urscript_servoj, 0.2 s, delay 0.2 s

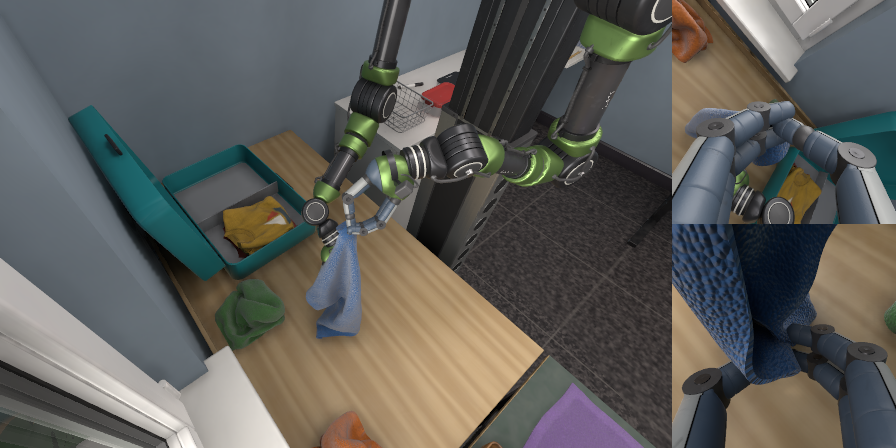R joints -19 7 53 65 -65 10, 476 65 77, 49 54 -69, 75 -66 1, 0, tips 0 -6 141, 12 10 144, -12 6 143. L joints -14 -23 139 21 -38 129, 490 122 445, 74 0 -68, 49 -69 53, 0, tips 0 0 140, 12 0 143, -12 -2 144. Torso joints 842. Base. Camera 773 421 942, -41 -49 -77, -80 60 3
servoj([-0.3377, 0.1156, 0.9328, 1.1429, -1.1387, 0.1679]) # right
rq_move(255) # right
set_thumb([0.000, -0.006, 0.141]) # right
set_index([0.012, 0.010, 0.144]) # right
set_middle([-0.012, 0.006, 0.143]) # right
servoj([-0.2397, -0.3974, 2.4193, 0.3683, -0.6648, 2.2568]) # left
rq_move(255) # left
set_thumb([0.000, 0.000, 0.140]) # left
set_index([0.012, 0.000, 0.143]) # left
set_middle([-0.012, -0.002, 0.144]) # left
set_torso([0.842])
set_base([0.000, 0.000, 0.0000])

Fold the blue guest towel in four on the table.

servoj([-0.3174, -0.0424, 1.3427, 0.8984, -1.2102, 0.3846]) # right
set_thumb([0.000, 0.015, 0.128]) # right
set_index([0.012, -0.011, 0.134]) # right
set_middle([-0.012, -0.010, 0.135]) # right
servoj([-0.0365, -0.4359, 2.3825, 0.6436, -0.6623, 2.0405]) # left
set_thumb([0.000, -0.019, 0.127]) # left
set_index([0.012, 0.016, 0.133]) # left
set_middle([-0.012, 0.017, 0.133]) # left
set_base([0.000, 0.000, 0.0001])
